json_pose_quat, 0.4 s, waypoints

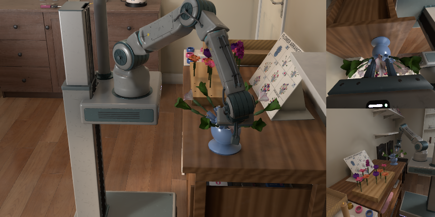R 427 -316 182, 1 72 -70, -100 1 -2, 29. Base. Camera 245 -1600 889, -3 89 -45, 100 4 0
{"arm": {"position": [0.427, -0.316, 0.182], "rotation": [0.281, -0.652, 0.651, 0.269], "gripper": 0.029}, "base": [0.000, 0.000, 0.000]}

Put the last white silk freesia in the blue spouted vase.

{"arm": {"position": [0.427, -0.311, 0.178], "rotation": [0.283, -0.651, 0.651, 0.271], "gripper": 0.077}, "base": [0.000, 0.000, 0.003]}
